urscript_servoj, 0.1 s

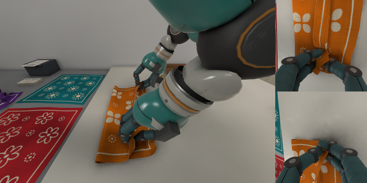R joints 75 37 -68 76 -94 53 -42, 566 -5 831, 16 50 -85, 5 -87 -50, 0, tips 0 -2 146, 12 3 147, -12 4 148. L joints 114 10 -110 102 -88 77 21, 328 9 827, 17 42 -89, 3 -91 -42, 0, tips 0 4 143, 12 -5 145, -12 -4 145. Torso joints 472. Base. Head 0 34. Camera 196 0 1041, 83 0 -56, 0 -100 0
servoj([1.3116, 0.6461, -1.1842, 1.3227, -1.6393, 0.9183, -0.7395]) # right
rq_move(255) # right
set_thumb([0.000, -0.002, 0.146]) # right
set_index([0.012, 0.003, 0.147]) # right
set_middle([-0.012, 0.004, 0.148]) # right
servoj([1.9860, 0.1748, -1.9284, 1.7798, -1.5358, 1.3435, 0.3726]) # left
rq_move(255) # left
set_thumb([0.000, 0.004, 0.143]) # left
set_index([0.012, -0.005, 0.145]) # left
set_middle([-0.012, -0.004, 0.145]) # left
set_torso([0.472])
set_base([0.000, 0.000, 0.0000])
set_head([0.0010, 0.5933])

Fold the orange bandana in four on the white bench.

servoj([1.3064, 0.6580, -1.1812, 1.3301, -1.6355, 0.9183, -0.7461]) # right
set_thumb([0.000, 0.014, 0.137]) # right
set_index([0.012, -0.010, 0.141]) # right
set_middle([-0.012, -0.011, 0.140]) # right
servoj([1.9849, 0.1658, -1.9240, 1.7632, -1.5303, 1.3478, 0.3652]) # left
set_thumb([0.000, -0.006, 0.138]) # left
set_index([0.012, 0.004, 0.141]) # left
set_middle([-0.012, 0.003, 0.141]) # left
set_head([0.0010, 0.5917])
